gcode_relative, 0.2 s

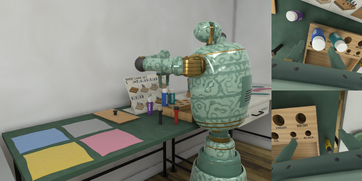R 343 -308 146, 0 0 -100, 0 -100 0, 110. L 426 -17 216, 1 0 -100, -14 -99 0, 64. Base. Camera -481 1285 466, 66 -73 -18, -74 -67 -3

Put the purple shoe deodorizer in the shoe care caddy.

T2 G91 G1 X21.0 Y29.6 Z4.2 A0.0 B0.0 C0.0 S60.6
